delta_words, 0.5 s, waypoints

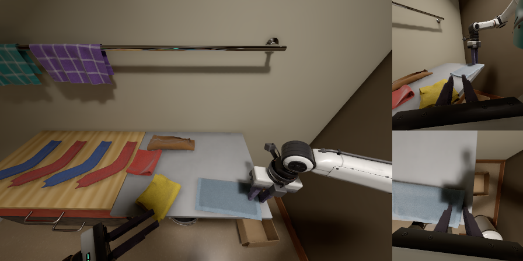R 229 520 199, -7 100 1, 99 7 -13, 34. L -133 468 115, 81 11 58, 58 0 -81, 26. Base. Head 0 42. Camera 1304, 0 67 74, 100 0 0

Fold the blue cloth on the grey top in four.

R down 7 near 1 tipaway 0 B500500500
